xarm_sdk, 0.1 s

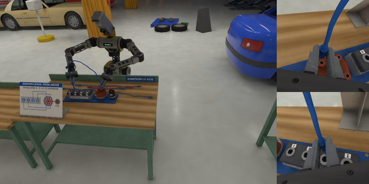R 652 -142 175, 72 47 -51, 54 -84 0, 12. L 624 157 168, 79 -25 -56, -31 -95 0, 15. Base. Camera 1846 969 1013, -78 -29 -55, -31 95 -6
right.set_servo_cartesian([652.1, -141.7, 175.0, -179.8, -59.1, 32.6])
right.set_gripper_position(93)
left.set_servo_cartesian([624.1, 157.2, 167.5, -179.7, -55.8, -18.0])
left.set_gripper_position(118)
base.move(0.0, 0.0, 0.0)

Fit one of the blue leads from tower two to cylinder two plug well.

right.set_servo_cartesian([651.2, -139.7, 169.0, -179.8, -59.1, 32.7])
right.set_gripper_position(0)
left.set_servo_cartesian([623.5, 155.1, 162.5, -179.7, -55.8, -18.0])
left.set_gripper_position(4)
